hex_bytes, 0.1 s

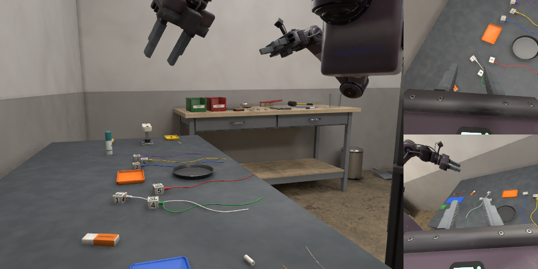R 233 -131 1027, -69 21 -69, -60 35 71, 43. L -83 -67 614, -52 78 35, 76 24 60, 46. Camera 277, 0 16 99, 100 1 0

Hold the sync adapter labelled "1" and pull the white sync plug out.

7C384E92B7827AE911D577BD80F93B8367B173494C
